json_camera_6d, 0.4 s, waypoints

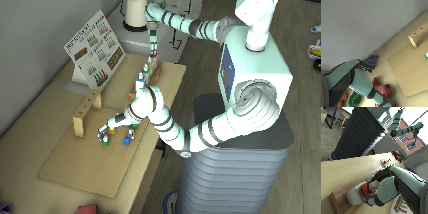R -38 -301 1840, -8 75 66, 3 66 -75, 38, tips 13 14 105, 20 65 105, 5 65 105. L -141 99 1119, -7 75 66, 100 4 7, 81, tips 13 10 103, 18 -89 104, 3 -89 105. Base. Camera 1926, 7 -75 -66
{"right": {"position": [-0.038, -0.301, 1.840], "rotation": [0.996, 0.039, 0.075, 0.030, 0.659, -0.752], "gripper": 0.038, "thumb": [0.013, 0.014, 0.105], "index": [0.020, 0.065, 0.105], "middle": [0.005, 0.065, 0.105]}, "left": {"position": [-0.141, 0.099, 1.119], "rotation": [-0.023, -0.661, 0.750, 0.997, 0.039, 0.065], "gripper": 0.081, "thumb": [0.013, 0.010, 0.103], "index": [0.018, -0.089, 0.104], "middle": [0.003, -0.089, 0.105]}, "base": [0.000, 0.000, 0.000]}

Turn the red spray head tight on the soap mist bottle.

{"right": {"position": [-0.039, -0.301, 1.840], "rotation": [0.997, 0.039, 0.072, 0.029, 0.659, -0.751], "gripper": 0.025, "thumb": [0.013, 0.022, 0.105], "index": [0.020, 0.058, 0.105], "middle": [0.005, 0.057, 0.105]}, "left": {"position": [-0.142, 0.099, 1.119], "rotation": [-0.023, -0.662, 0.749, 0.997, 0.038, 0.064], "gripper": 0.081, "thumb": [0.013, 0.010, 0.103], "index": [0.018, -0.089, 0.104], "middle": [0.003, -0.089, 0.105]}, "base": [0.000, 0.000, 0.000]}
